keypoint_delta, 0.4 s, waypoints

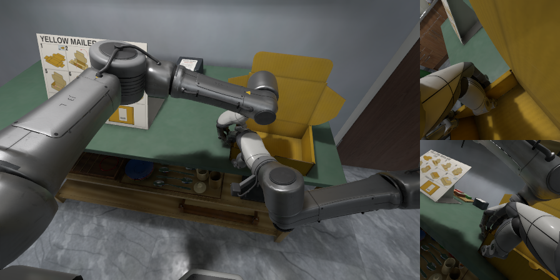R 70 485 371, -26 85 47, -8 -50 86, 49, tips 13 18 134, 25 82 135, 7 85 134, -11 84 131. L 83 538 469, 20 97 -10, 93 -22 -28, 7, tips 16 -33 133, 24 -56 134, 7 -57 134, -12 -55 131. Base. Camera 561, 0 76 65, 100 0 0

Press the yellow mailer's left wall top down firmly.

R501510506499500499500506493t500500500i500500500m500498501r500500500 L501502500493502502506499498t496493499i499504500m500502500r500501499 B500500500
